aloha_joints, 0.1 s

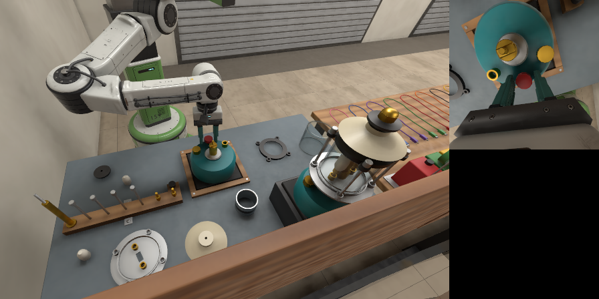R joints 61 79 -102 132 -115 91 98, 640 7 96, 14 -7 -99, -43 -90 0, 41. Torso joints 441. Base. Camera 1107 -257 637, -54 39 -75, 55 83 4
[1.065, 1.376, -1.774, 2.311, -2.005, 1.583, 1.718, 0.44, 0.441, 0.000, 0.000, 0.000]

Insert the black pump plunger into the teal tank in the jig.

[1.067, 1.408, -1.720, 2.326, -1.946, 1.602, 1.717, 0.44, 0.441, 0.000, 0.000, 0.000]
